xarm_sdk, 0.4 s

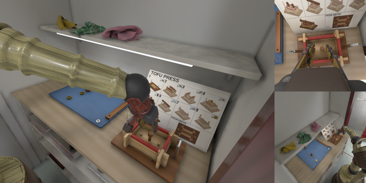R 625 -355 134, 47 6 -88, 11 -99 -1, 42. Base. Camera 278 -572 554, 64 56 -52, 69 -72 6
arm.set_servo_cartesian([624.9, -354.6, 134.4, -179.3, -28.1, 6.2])
arm.set_gripper_position(269)
base.move(0.0, 0.0, 0.0)

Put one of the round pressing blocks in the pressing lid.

arm.set_servo_cartesian([608.0, -264.7, 183.5, -178.7, -26.4, 4.2])
base.move(0.1, 0.0, 0.0)
